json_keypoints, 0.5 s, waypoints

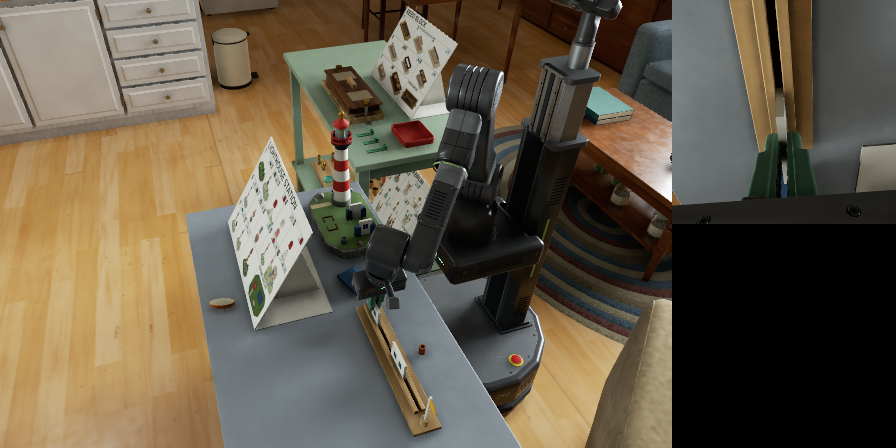R 470 272 796, 0 -20 -98, 100 -1 0, 5. Base. Camera 814 1058 1739, -24 -74 -63, -95 31 -1
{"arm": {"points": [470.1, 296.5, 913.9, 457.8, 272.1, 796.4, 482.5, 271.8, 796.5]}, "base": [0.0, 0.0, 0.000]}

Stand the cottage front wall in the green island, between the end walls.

{"arm": {"points": [466.0, 268.5, 969.7, 455.1, 244.6, 852.2, 475.1, 244.2, 852.1]}, "base": [0.0, 0.2, 0.000]}
